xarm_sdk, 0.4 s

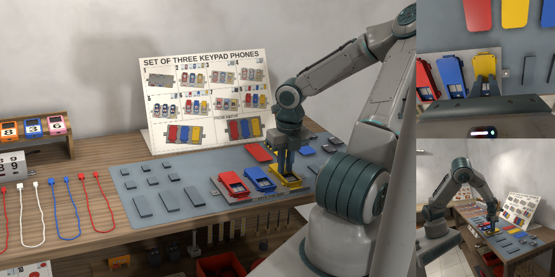R 363 -272 37, 0 -1 -100, -47 -88 1, 13. Base. Camera -242 777 716, 58 -68 -44, -76 -65 2
arm.set_servo_cartesian([362.7, -272.1, 37.0, 179.4, -0.5, -28.2])
arm.set_gripper_position(104)
base.move(0.0, 0.0, 0.0)

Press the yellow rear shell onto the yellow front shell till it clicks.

arm.set_servo_cartesian([361.6, -284.2, 56.2, 179.4, -0.2, -28.3])
base.move(0.2, 0.0, 0.0)
